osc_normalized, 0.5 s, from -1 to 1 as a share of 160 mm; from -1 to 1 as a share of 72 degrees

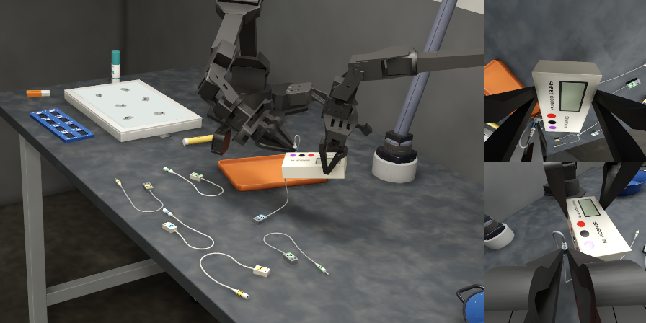R 329 -12 129, -49 70 -52, 84 53 -8, 5. L 314 82 135, 4 -19 -98, 76 64 -9, 59. Camera 1343 1040 734, -59 -70 -40, -78 62 7

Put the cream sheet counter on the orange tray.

[0.020, 0.008, -0.004, 0.010, -0.020, -0.002, 1.00, -0.003, -0.005, 0.001, -0.004, 0.002, 0.002, -0.49]
